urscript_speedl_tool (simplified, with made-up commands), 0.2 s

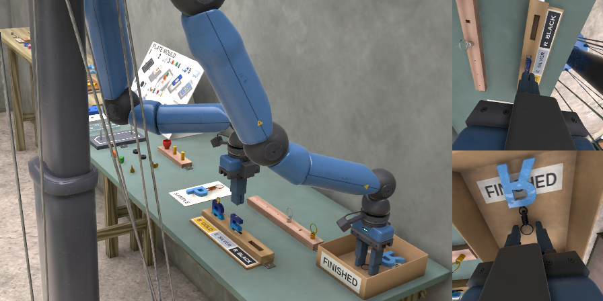R 389 842 1321, 0 100 0, 56 0 -83, 34. L 65 740 1454, 0 100 0, -84 0 -55, 2. Base. Camera 860, 2 38 92, 100 -5 0

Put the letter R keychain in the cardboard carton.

right: speedl(in_tool([0.001, 0.001, 0.002, 0.00, 0.00, 0.00]), a=5)
right: rq_move(146)
left: speedl(in_tool([0.000, 0.000, 0.000, 0.00, 0.00, 0.00]), a=5)
left: rq_move(254)
set_base([0.000, 0.000, 0.00])
